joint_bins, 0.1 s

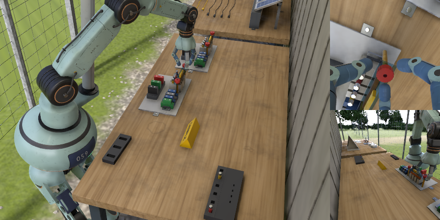R joints -73 40 73 -11 65 66, 163 577 94, 1 0 -100, 98 21 1, 40, tips 0 -28 146, 24 14 146, -25 14 146. Torso joints 228. Base. Camera 929 -682 935, -46 65 -60, 82 57 0

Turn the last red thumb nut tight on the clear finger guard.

128 128 128 128 128 128 76 128 128 128 128 128 128 128 128 128 128 128 128 128
